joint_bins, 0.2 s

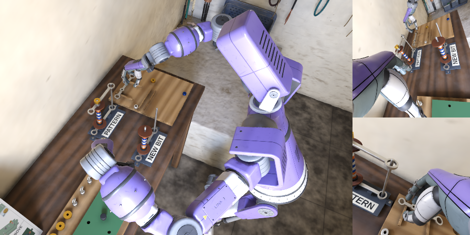R joints 117 41 -106 94 62 -51 71, 608 -133 148, 0 16 -99, 100 -3 0, 23, tips 15 28 124, 24 66 125, 6 66 125, -10 40 66. L joints 84 68 -39 92 105 -87 -40, 479 326 266, 0 0 -100, -47 88 0, 96, tips 15 12 123, 21 -106 124, 4 -106 125, -13 -107 122. Torso joints 467. Base. Camera 214 745 1156, 11 -61 -78, -93 -34 13

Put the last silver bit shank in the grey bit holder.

117 125 125 101 130 142 107 63 128 128 128 128 128 128 128 128 128 128 128 128 128 128 128 128 128 128 128 255 128 128 128 128 128 128 128 128 128 128 128 128 128 128 128 128
